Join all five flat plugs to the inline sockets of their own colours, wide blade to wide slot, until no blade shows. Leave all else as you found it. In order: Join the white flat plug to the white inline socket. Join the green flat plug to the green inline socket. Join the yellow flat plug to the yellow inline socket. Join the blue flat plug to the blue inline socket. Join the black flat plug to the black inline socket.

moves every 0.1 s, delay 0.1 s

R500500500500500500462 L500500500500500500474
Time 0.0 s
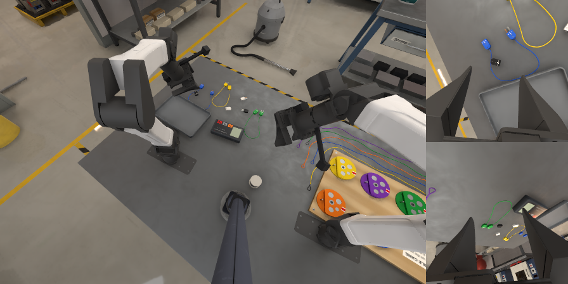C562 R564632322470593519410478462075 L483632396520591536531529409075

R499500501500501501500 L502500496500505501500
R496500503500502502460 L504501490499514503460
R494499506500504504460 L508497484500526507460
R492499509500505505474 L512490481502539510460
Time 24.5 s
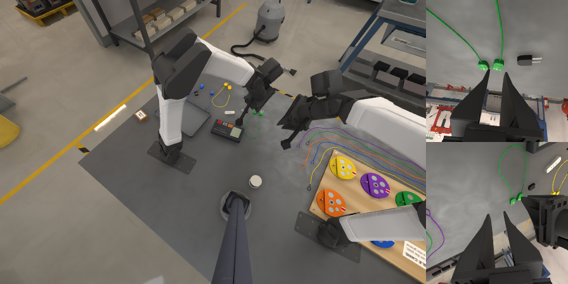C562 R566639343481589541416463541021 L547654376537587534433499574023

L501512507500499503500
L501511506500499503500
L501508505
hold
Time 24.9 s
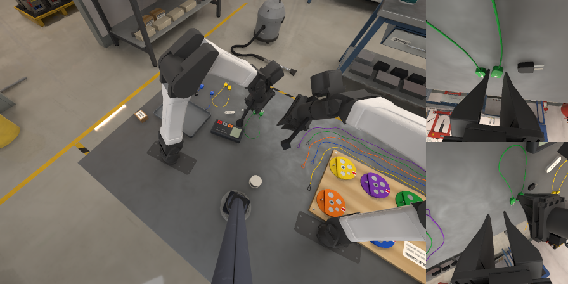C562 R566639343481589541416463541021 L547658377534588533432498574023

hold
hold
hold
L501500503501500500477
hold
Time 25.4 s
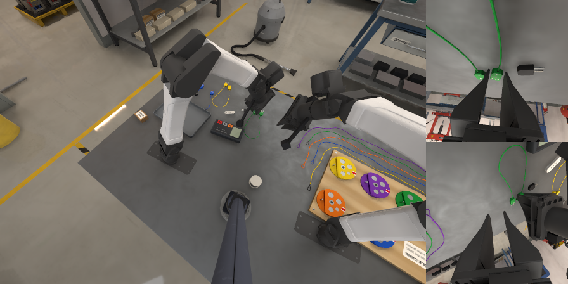C562 R566639343481589541416463541021 L547659377533588533432498573023

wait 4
L497498499500501502500
L494495495498504503500
L490488490496512505500
L488481485495521507500
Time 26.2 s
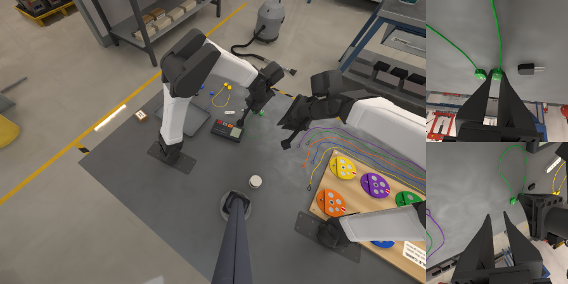C562 R566639343481589541416463541021 L547658377533588533432498574015

L491474483495534506500
L493472483496544504500
L493477482496552502500
L494483482497557500500
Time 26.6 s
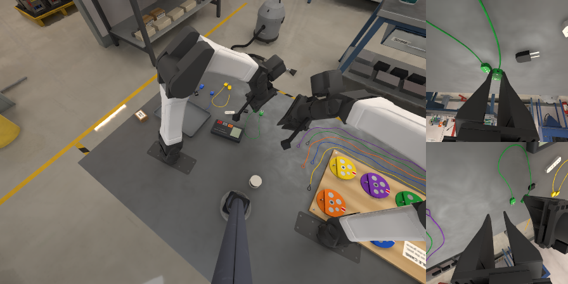C562 R566639343481589541416463541021 L546652374536590524450497586015

L497490482499559496500
L501495484501560492500
L501504485502556488500
L499513486501551488500
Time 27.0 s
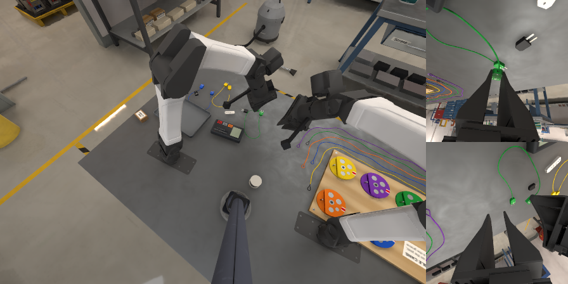C562 R566639343481589541416463541021 L545648371543590503496498600015

L496520487499539490500
L495523490498527493500
L497524493497517497500
L499522495497510500500
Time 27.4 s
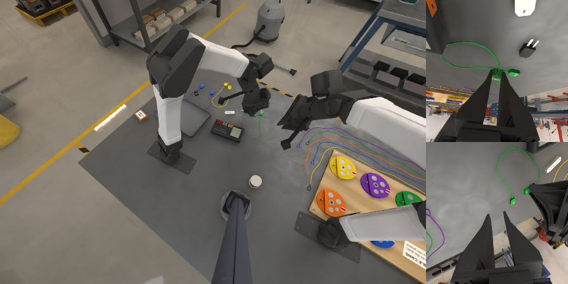C562 R566639343481589541416463541021 L542653368547587484534499594015

L502516498
L502511499
L502506500499502499500
L502504500499502499513
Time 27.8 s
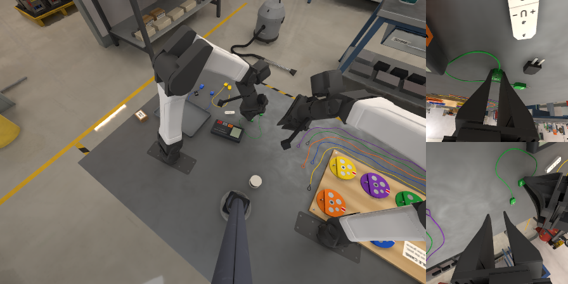C562 R566639343481589541416463541021 L541659366544587478541502591015

hold
L501503500
hold
hold
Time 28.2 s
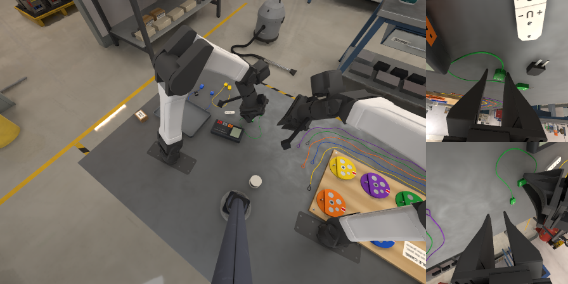C562 R566639343481589541416463541021 L541659365544586476541504591028

hold
R505503500498502496504 L497500502501499502500
R508505503497505493508 L492496500499496504500
R507508513496508488500 L487486501497488506500
R505510523496510485500 L483476503495478508500
R501512531497510482500 L482466511494465507500
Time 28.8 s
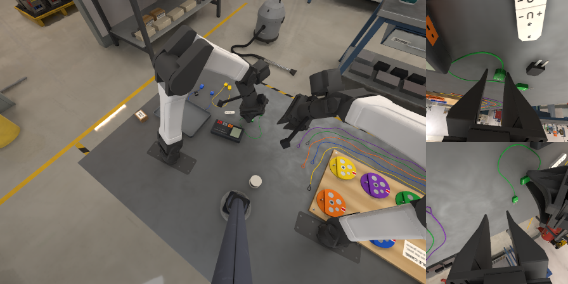C562 R567639344483590541416466542029 L541658366544587476541504591028

R499514535498510480500 L481464519494454505486
R497515536499510479500 L478468525493446503500
R496516536500510478500 L475475527492442502481
R493517534501509478500 L473482527491439500500
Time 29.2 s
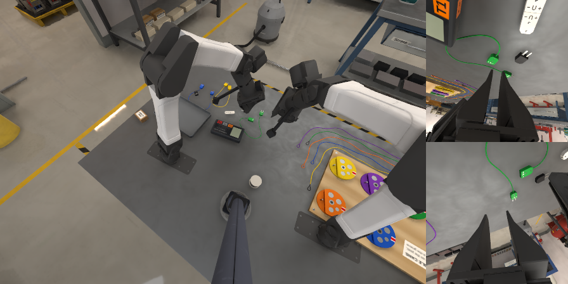C562 R564643355501592540414480548029 L536647371548587488507509599014

R491518532501508479500 L473486528490438498500
R490519528501506482500 L476490531491438494500
R490520524501505486500 L478493533493440492500
R494519516 L478501529494445491500
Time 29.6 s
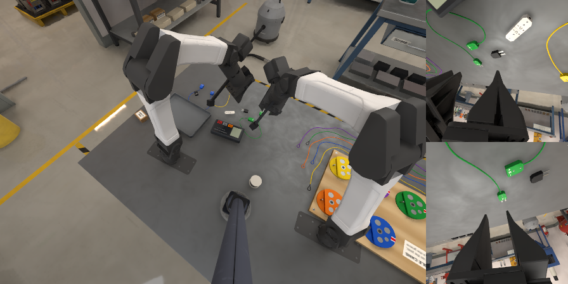C562 R558648367519589542415494552029 L527643378549587508454518587000

R499517510499503493500 L477508524494453492500
R503512505 L480510517495465494500
R504508503 L486508511497477496500
L494504507
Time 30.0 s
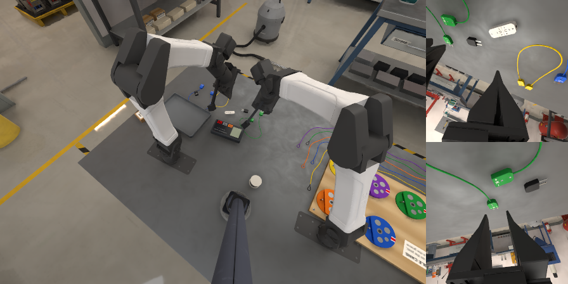C562 R556653371526587541416500554029 L518645384546586524421526555000

R503502500
L501499504
hold
R502502500499500499500
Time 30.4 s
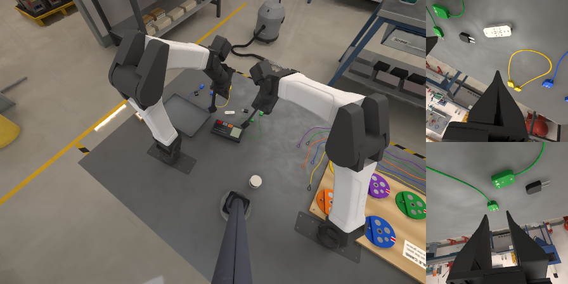C562 R556654372527587541416501554029 L517646385545585527416529547000

R504505501496495500500
R506509503494489500500
R508512504493487501500
R507513504493488501500
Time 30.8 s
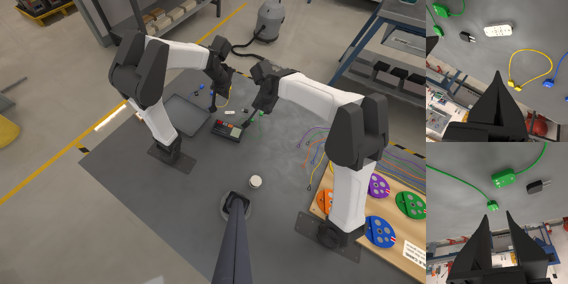C562 R557654372527588540415502553029 L517646385545585528416529547000

R503513504495491501500
R500513503496494501500
R499511502
R499509502498497500471
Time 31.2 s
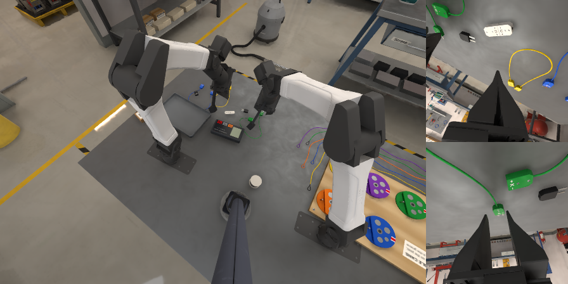C562 R560658373524590537411505545029 L517646385545585528416529547000

hold
hold
hold
hold
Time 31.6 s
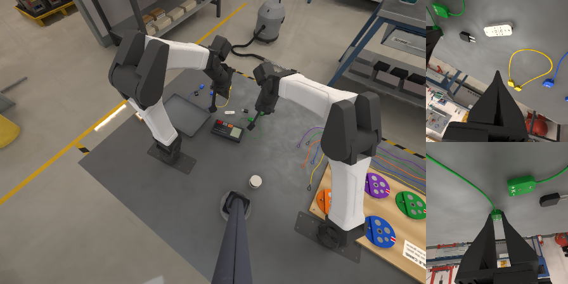C562 R560660373523590536410506543015 L517646385545585528416529547000

hold
R500500498498499500500 L514496503499496492500
R500497494497498500500 L528494502496494484500
R499492492495494500500 L544494495490491474500
R498488489493489501500 L556495486483490466500
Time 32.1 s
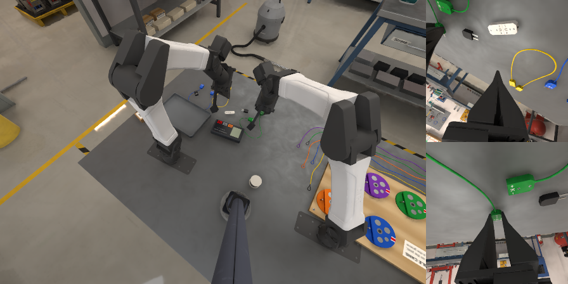C562 R560659373523590536410506543015 L519646385548583528417534544000

R496487490491481502500 L560495474475491461500
R496488491490473503500 L558493466471492460500
R496491491489466504500 L549495462469494465500
R497494491489462504500 L538498461471497472500
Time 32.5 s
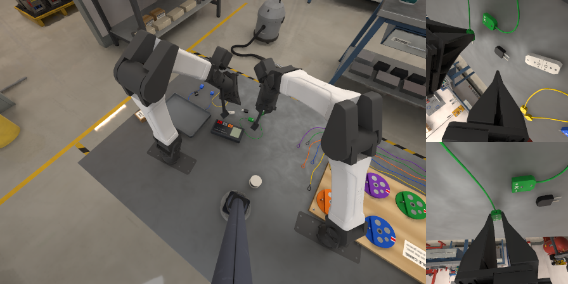C562 R559656372518593533405508529015 L532649377568571516428564526000

R497496492491464504500 L528503469476499481500
R498496494493469504500 L519507478483500489500
R499497496495477503500 L514506488489501494500
R500497497 L509504494
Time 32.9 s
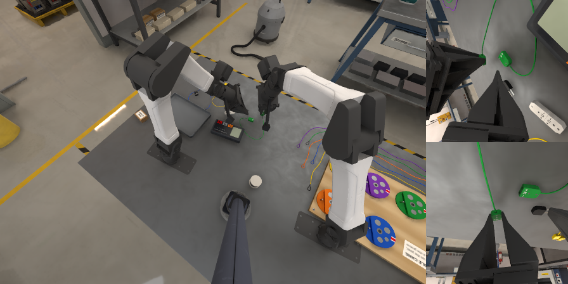C562 R559655370505596529400506499015 L539652368579562501438578507000

hold
hold
R500498498
L503498500
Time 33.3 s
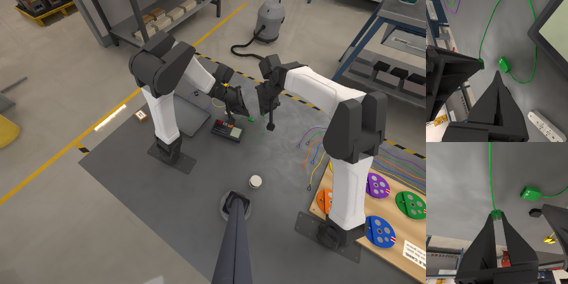C562 R559655370502596528401505490015 L540654367579561499439579505000

L504499499
L507504498497501500500
L511510498496502502500
L511512499496502502500
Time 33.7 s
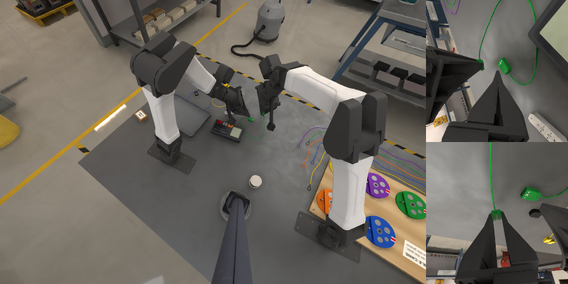C562 R559655370502596527401505490015 L541654367579561498439579505000

L508511499496501502500
L504509499497500502500
L501507499
L496510499499499504500
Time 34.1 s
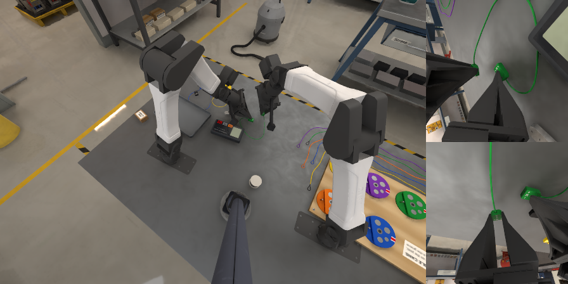C562 R559655370502596527401505490015 L543658366578563495438578503000

L490517498500498508500
L484524498500497513500
L478530497500496517500
L473535496499496521500
L469539495499495523500
L469539495
L469538496500495523500
hold
L470537496500496523500
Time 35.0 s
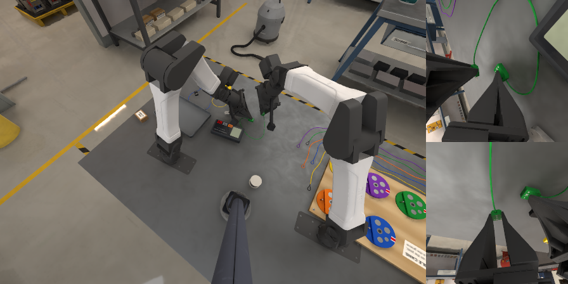C562 R559655370502596527401505490015 L543659366577563495437577502000

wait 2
R498496494498491502500
R497493491496482503500
R495487491497470506500
R493482494500461508500
R493480495503453510500
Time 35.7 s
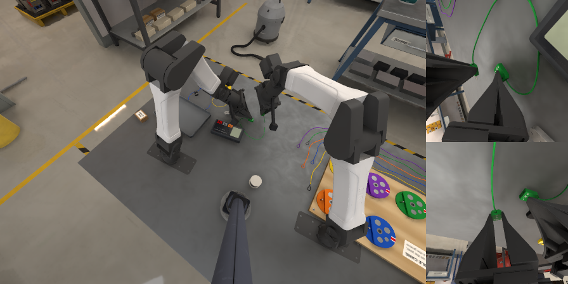C562 R558654369498597526402503480015 L543659366577564495436577502000

R492483496506449511500
R491489496509446512500
R491495497513446513500
R491503497515448513500
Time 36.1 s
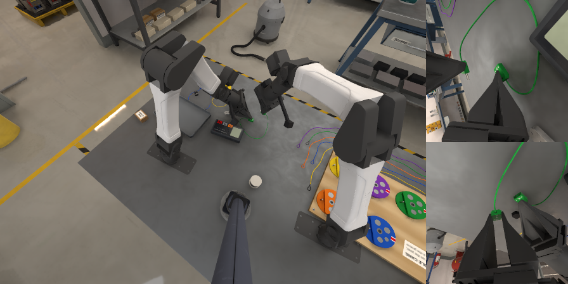C562 R558649366480595522418496444015 L543659366577564495436577502000

R492510497516453513500
R493517496512464510500
R494520494508474508500
R494516496
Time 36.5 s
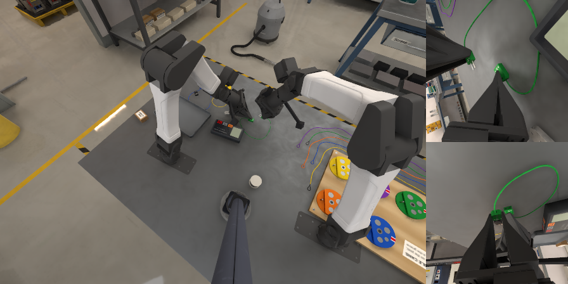C562 R558653362462591517449495414015 L543659366577564495436577502000

R494509499
hold
hold
R496497505503498502500
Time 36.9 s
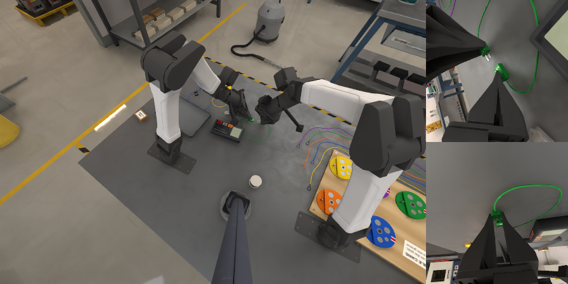C562 R557658360457589514460495409015 L543659366577564495436577502000

hold
hold
R495500501499498501500
R492503499498497501500
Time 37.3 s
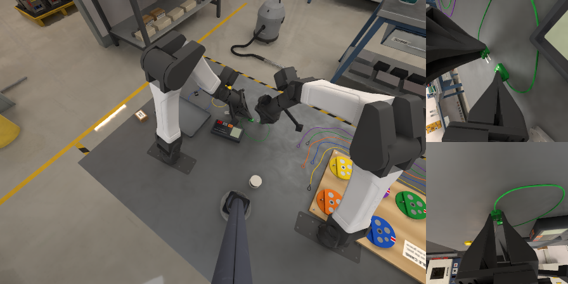C562 R556658360456589515461496408015 L543659366577564495436577502000

R491505499497497501500
R492507497
R494505497
R496503498498498501500
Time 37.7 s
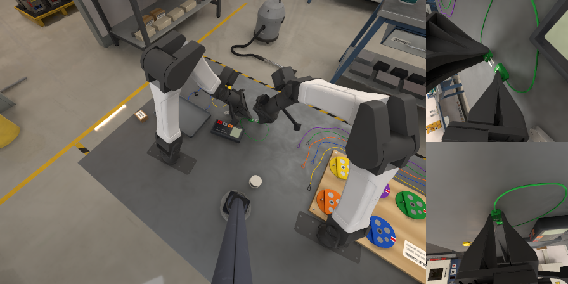C562 R554659361456589513462495408015 L543659366577564495436577502000

hold
hold
R497502499499500500500
R496503501499501500500
hold
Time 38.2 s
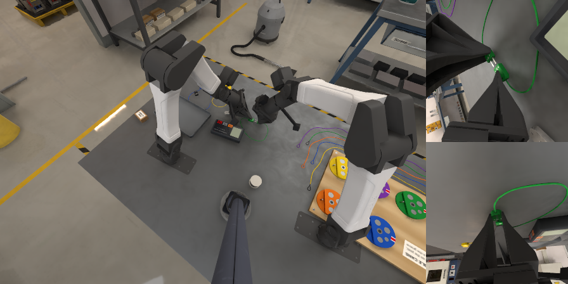C562 R554659361456589512463494407015 L543659366577564495436577502000

hold
R495501502500501501500
R492500504501500502500
R489499504501500504500
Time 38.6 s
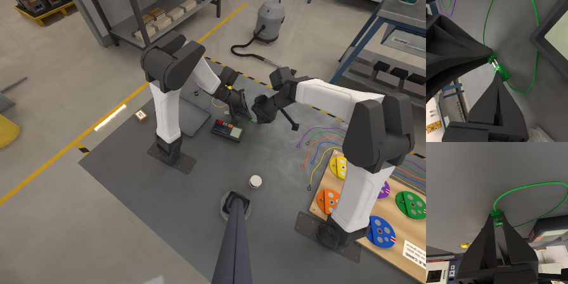C562 R553659361455589512462493408015 L543659366577564495436577502000

R487498505501499505500
R486498504501499506500
R485498504501499507500
R485498504
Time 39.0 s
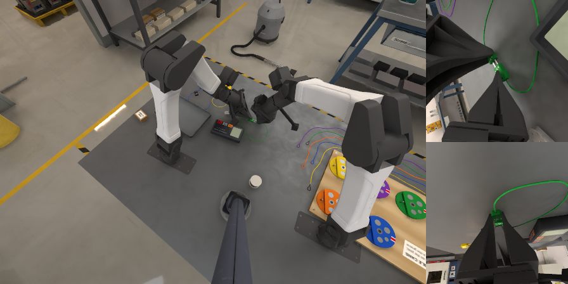C562 R553659361456589511462493408015 L543659366577564495436577502000

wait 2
R485495508503498507500 L460546493500495529500
R484493512505498507500 L451554491499495534500
R476488518508496511500 L447557489499494537500
R467484524512495515500 L447557489499495537500
R457479530515493519500 L449553489
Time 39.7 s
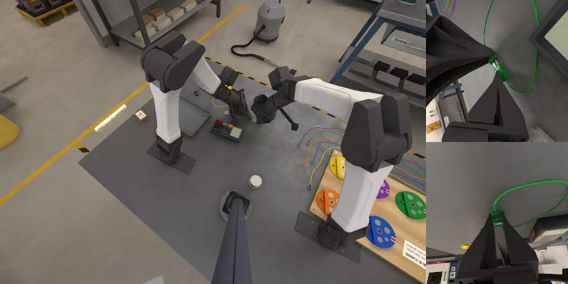C562 R552659361455589511462492408015 L542660365576565494435576501000

R449475535517492523500 L451552489499496534500
R445472538519491525500 L452551489
R442470541520491527500 L453550489499496533500
R441468541521490527500
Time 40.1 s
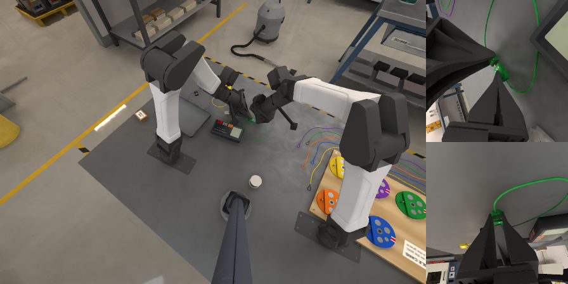C562 R550659362454588511463492407015 L542661365576565494435576501000

R440466542522490528500 L453549489
R441465542 L453549489499496532500
R445467541521490527500 L454549490
R459477532516493520500 L458545492500496530500
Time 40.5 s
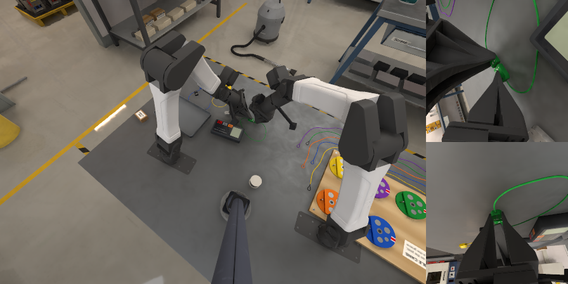C562 R549659362454588511463492407015 L542660365576565494435576501000

R477489520509497511500 L463541495500496526500
R496498506503500502500 L470533497501496521500
R511505493497502494500 L477526500501496517500
R513506490495502493500 L478525500501497516500
L478528499
R504503495498501497500
R497500500500500501500
R495500501
hold
R496500501
hold
R496499502501499502500 L474533496500496520500
R491496506503499504500 L461545493500495528500
R484492512506498508500 L448557490499494536500
R474487519509496512500 L443561489499494539500
R465482526513494517500 L441561488499495541500
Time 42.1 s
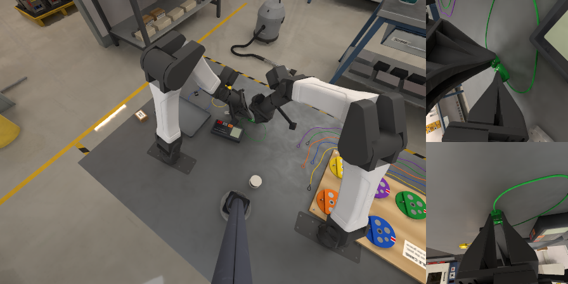C562 R550659362455589511462492408015 L542660365576565494435576500000

R456477532516492522500 L444557489499495539500
R448472537519491526500 L446555489
R443468541521490528500 L447554488499496536500
R440465543522489530500 L448553488
R437462546524488532500
R435458548526487533500 L449552488499496535500
R437457551528487532500
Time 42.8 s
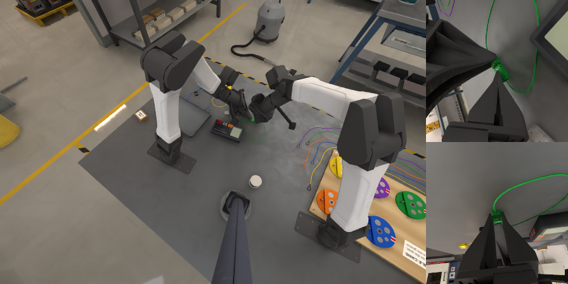C562 R549659362454588510463491408015 L542661365575566494434575500000

R440456552529488530500
R440458549527488530500
R440460545525488530500
R439460541523488531500
R441462537521489531500 L450551489499496534500
R457474531516492522500 L454547491500496532500
R477487522510496512500 L460542495501496528500
R499497508503499501500 L469533498501496522500
R516505494496502493500 L477525500501496517500
R519506490495502492500 L479525500501496516500
R516505490
